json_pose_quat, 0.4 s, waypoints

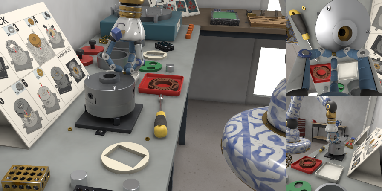R 505 -46 115, 7 12 -99, 84 -54 0, 14, tips 0 -16 133, 13 7 132, -14 7 132. Base. Camera 264 733 426, 21 -88 -42, -97 -24 0
{"arm": {"position": [0.505, -0.046, 0.115], "rotation": [0.035, -0.875, -0.478, -0.062], "gripper": 0.014, "thumb": [0.000, -0.016, 0.133], "index": [0.013, 0.007, 0.132], "middle": [-0.014, 0.007, 0.132]}, "base": [0.000, 0.000, 0.000]}

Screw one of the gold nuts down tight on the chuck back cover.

{"arm": {"position": [0.505, -0.046, 0.116], "rotation": [0.008, -0.590, -0.804, -0.073]}}
